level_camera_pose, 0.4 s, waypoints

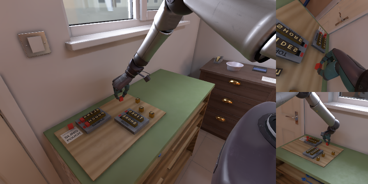R -103 425 647, -14 96 24, -84 1 -54, 6, tips 15 32 123, 17 62 125, 7 43 64, -10 41 57, -21 41 52. Base. Camera 1361, -1 52 85, 100 2 0
R474606412486596524416501446006t500500500i500500500m500500500r500500500l500500500 B500500500

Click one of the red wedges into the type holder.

R484606394481596520431501428000t506531486i505470486m500501498r499501499
